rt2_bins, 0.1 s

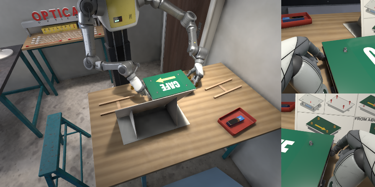R 604 -59 41, 11 56 -82, 97 -22 -2, 59, tips 10 -1 134, 15 102 135, 7 47 79, -11 43 70. L 668 266 40, -10 -57 -82, -99 16 2, 61, tips 10 0 133, 14 -108 135, 7 -47 78, -11 -44 70. Base. Camera 1281 -440 819, -63 30 -71, 47 88 -4

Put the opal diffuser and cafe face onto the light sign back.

0 128 126 128 128 128 127 113 128 127 129 128 129 128 128 128 128 128 128 128 128 131 128 128 129 129 109 128 128 128 128 128 128 128 128 128 128 128 128 128 128 128
